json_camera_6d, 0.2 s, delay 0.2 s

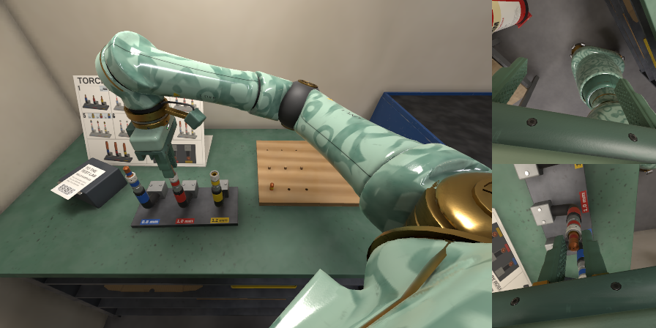R -167 8 442, 0 72 70, 6 70 -72, 21. L -409 186 114, 0 72 69, 77 -45 46, 110. Base. Head -40 44. Camera 511, 0 -72 -69
{"right": {"position": [-0.167, 0.008, 0.442], "rotation": [0.998, -0.037, 0.042, 0.056, 0.696, -0.716], "gripper": 0.021}, "left": {"position": [-0.409, 0.186, 0.114], "rotation": [-0.644, -0.531, 0.551, 0.765, -0.447, 0.463], "gripper": 0.110}, "base": [0.000, 0.000, 0.000], "head": [-0.698, 0.766]}

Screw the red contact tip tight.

{"right": {"position": [-0.167, 0.007, 0.442], "rotation": [0.798, -0.417, 0.436, 0.603, 0.556, -0.572], "gripper": 0.021}, "left": {"position": [-0.409, 0.186, 0.114], "rotation": [-0.644, -0.531, 0.551, 0.765, -0.447, 0.463], "gripper": 0.110}, "base": [0.000, 0.000, 0.000], "head": [-0.698, 0.766]}
